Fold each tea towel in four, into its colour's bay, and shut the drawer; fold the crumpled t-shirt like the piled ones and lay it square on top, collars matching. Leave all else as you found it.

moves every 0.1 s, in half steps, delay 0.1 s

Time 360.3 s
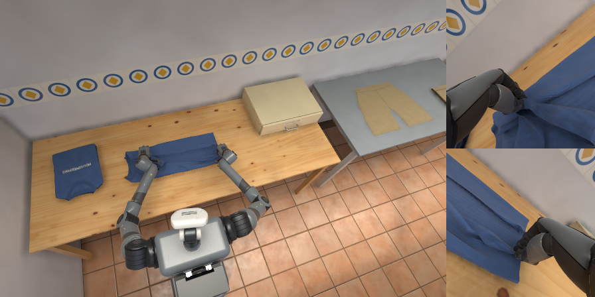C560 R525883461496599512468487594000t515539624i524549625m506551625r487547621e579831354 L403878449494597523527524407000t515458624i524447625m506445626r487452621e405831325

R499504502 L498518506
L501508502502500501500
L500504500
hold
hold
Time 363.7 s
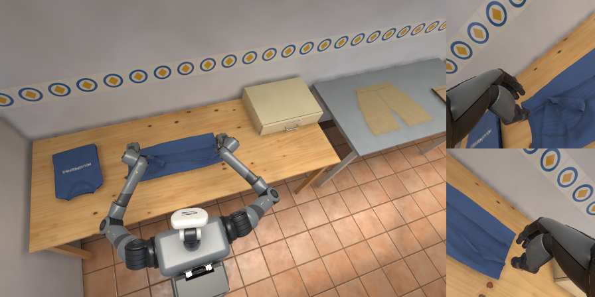C560 R522838452498600505468495595031t517523624i526570624m506571625r485571621e588816360 L398835427498600508529508405032t517478624i526429625m506429625r485429621e388823318

R491444464494500498500 L487452441492500498500
R491448464 L487454439492500498500
R492456469496500499500 L489464447
R494468476496500499500 L490474460494498498500
R497482487 L493486480
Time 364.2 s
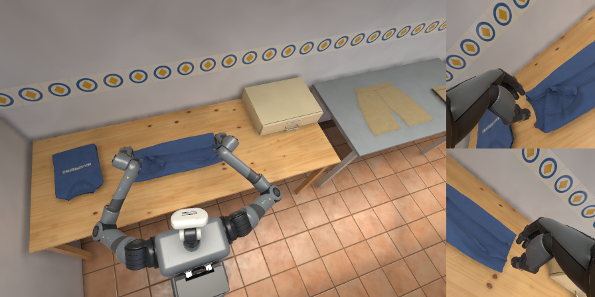C560 R520824443500600501468499595031t517523624i526570624m506571625r485571621e589811362 L395823411499600502529502404032t517478624i526429625m506429625r485429621e382821312

L497496495498500499500
hold
hold
R500500500
B500500496
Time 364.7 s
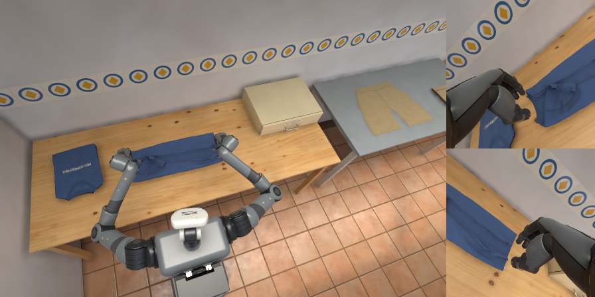C560 R520821441500600500468500595031t517523624i526570624m506571625r485571621e589811363 L394821408500600500529500404032t517478624i526429625m506429625r485429621e382820311

B500500488
B500500477
R504500501 L504498501 B500500467
B500500458
R504500499 B500500451
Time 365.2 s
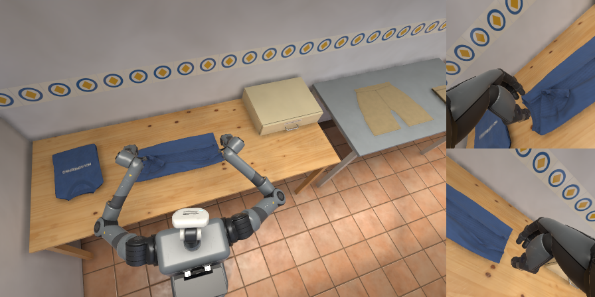C560 R531821439500600500475500597031t517523624i526570624m506571625r485571621e594811357 L403821415500600500522500402032t517478624i526429625m506429625r485429621e383820317

L502500501 B500500445
B500500439
R501500498 B500500433
R502500499 B500500427
L502498499 B500500422
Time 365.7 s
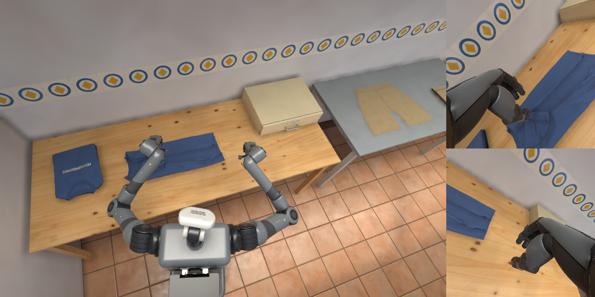C560 R566821427500600500497500600031t517523624i526570624m506571625r485571621e608811334 L436821433500600500500500400032t517478624i526429625m506429625r485429621e394820340

R502500499 B500500419
L502500499 B500500418
B500500417
B500500416
B500500417
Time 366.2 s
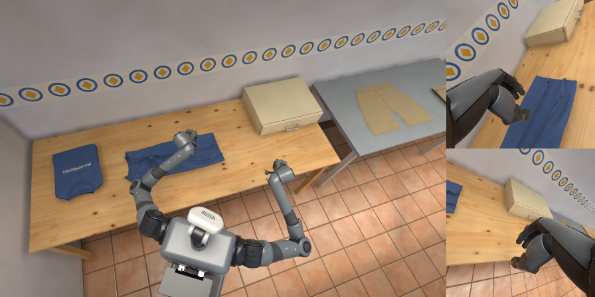C560 R606821399500600500527500596031t517523624i526570624m506571625r485571621e619811298 L484821443500600500470500405032t517478624i526429625m506429625r485429621e416820367

B500500419
B500500422
B500500426
B500500432
B500500438
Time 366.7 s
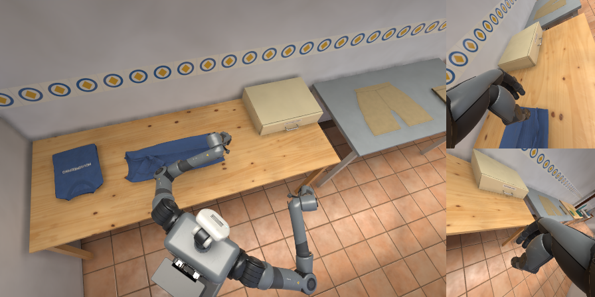C560 R636821362500600500553500585031t517523624i526570624m506571625r485571621e618811261 L531821439500600500444500417032t517478624i526429625m506429625r485429621e445820386

B500500445
L498500501 B500500452
R498500501 B500500460
L498500501 B500500468
R497498503 L498500501 B500500478
